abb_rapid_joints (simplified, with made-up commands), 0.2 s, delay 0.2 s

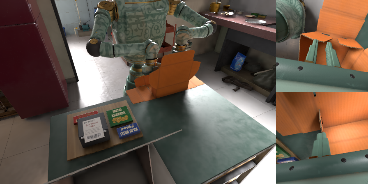R joints 71 31 -85 108 82 -103 110, 476 -109 897, 31 -1 -95, 1 100 -1, 0. L joints 70 35 -79 118 108 -118 29, 385 119 923, 2 1 -100, 100 -2 2, 20. Torso joints 349. Base. Camera 1114 -472 1412, -73 30 -61, 39 92 -2
T_ROB_R: MoveAbsJ [71.3,31.4,-84.9,108.2,81.5,-102.7,109.6], v10, fine, tool0;
T_ROB_R: g_MoveTo 0.0;
T_ROB_L: MoveAbsJ [70.1,34.6,-79.3,118.1,107.8,-118.5,29.1], v10, fine, tool0;
T_ROB_L: g_MoveTo 20.0;
Set_torso [349.2];
Set_base [0.0,0.0,0.0];

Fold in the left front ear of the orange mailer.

T_ROB_R: MoveAbsJ [70.7,31.2,-85.1,107.4,80.8,-102.0,109.0], v20, fine, tool0;
T_ROB_R: g_MoveTo 0.2;
T_ROB_L: MoveAbsJ [68.3,33.3,-78.3,113.0,105.1,-117.0,24.1], v150, fine, tool0;
